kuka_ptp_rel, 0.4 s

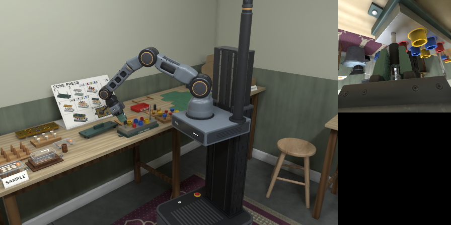R joints 44 56 79 -6 73 -9, 376 -332 103, -40 25 -88, -53 -85 0, 18. Torso joints 547. Base. Camera 973 1133 733, -50 -79 -35, -85 53 -1

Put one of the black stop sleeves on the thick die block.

PTP_REL {A1 0.00, A2 2.99, A3 -1.03, A4 -0.07, A5 -1.96, A6 0.22}
GRIP(0.0)
